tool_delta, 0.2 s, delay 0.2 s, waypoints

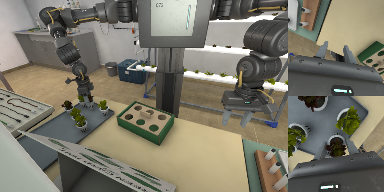R -345 462 661, 0 100 0, -16 0 99, 57. L 307 364 356, 1 100 0, -99 1 17, 50. Base. Camera 533, -2 55 83, 100 4 0

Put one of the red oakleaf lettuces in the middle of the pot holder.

R490498410499500500497 L500500501499501501500 B500500500
